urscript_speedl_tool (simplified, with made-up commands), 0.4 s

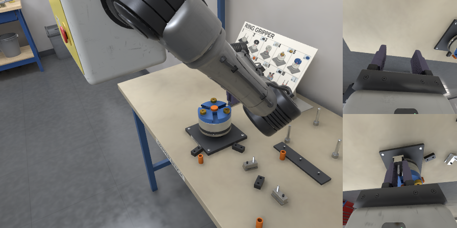R 167 564 864, 1 100 1, 45 0 -89, 15. L -37 469 1132, 0 100 0, 41 0 -91, 60. Base. Camera 698, -7 58 82, 99 11 0

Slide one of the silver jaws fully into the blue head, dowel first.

right: speedl(in_tool([-0.017, -0.001, 0.002, -0.02, 0.00, 0.02]), a=5)
right: rq_move(254)
left: speedl(in_tool([0.000, 0.000, 0.000, 0.00, 0.00, 0.00]), a=5)
left: rq_move(91)
set_base([0.000, 0.000, 0.000])
